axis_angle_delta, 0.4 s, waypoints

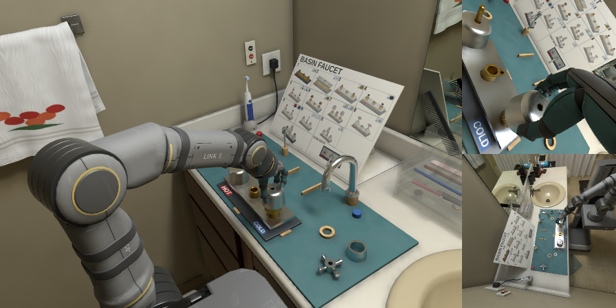R 222 -348 112, 1 0 -100, 41 -91 0, 48, tips 12 8 105, 21 69 105, 6 69 105. Base. Camera -302 -14 630, 77 -35 -54, -47 -87 -11

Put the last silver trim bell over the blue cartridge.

position: 0.0 0.1 -0.2; rotation: -0.02 -0.08 1.00 0.5; gripper: 3.3; thumb: 0.0 1.4 -0.1; index: -0.1 -0.8 -0.1; middle: 0.0 -0.7 -0.1
base: 0.0 0.0 0.0
